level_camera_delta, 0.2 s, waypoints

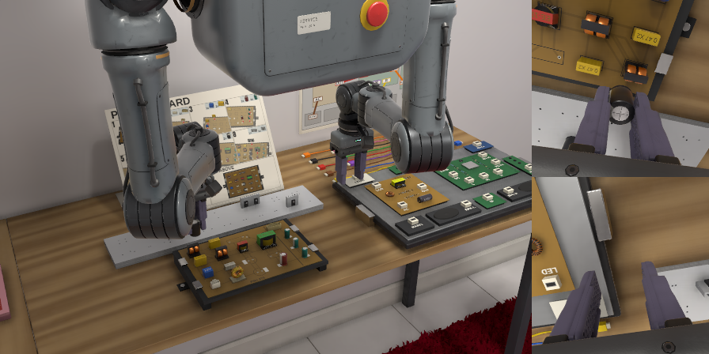R 192 747 1343, 0 100 0, -90 0 -45, 42. L -176 760 1155, 0 100 0, -87 0 -50, 23. Base. Camera 840, -1 49 87, 100 2 0

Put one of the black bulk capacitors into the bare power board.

R500500500500499500500 L616500432500505500477 B499500500
